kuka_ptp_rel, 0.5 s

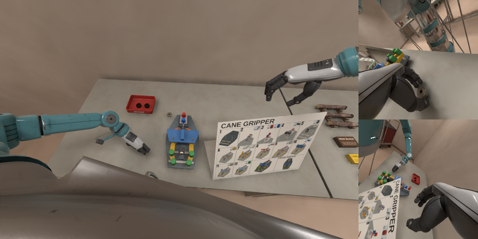R joints 86 57 -74 100 110 -70 -39, 464 -210 1112, 1 0 -100, 19 98 0, 44, tips 15 17 124, 24 76 125, 7 76 125. L joints 29 64 -69 98 102 -46 -89, 279 275 781, 0 0 -100, 14 99 0, 39, tips 15 -20 124, 24 -74 125, 7 -74 126. Torso joints 382. Base. Head 16 57. Camera 111 19 1424, 52 15 -84, 27 -96 0

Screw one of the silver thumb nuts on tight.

R: GRIP(43.6)
L: PTP_REL {A1 -0.11, A2 -0.21, A3 0.00, A4 -0.33, A5 0.02, A6 0.05, A7 -0.22}
L: GRIP(27.9)
L: SET_thumb({thumb_x -0.2, thumb_y -6.1, thumb_z 0.0})
L: SET_index({index_x 0.0, index_y 4.5, index_z 0.0})
L: SET_middle({middle_x 0.0, middle_y 6.1, middle_z 0.0})
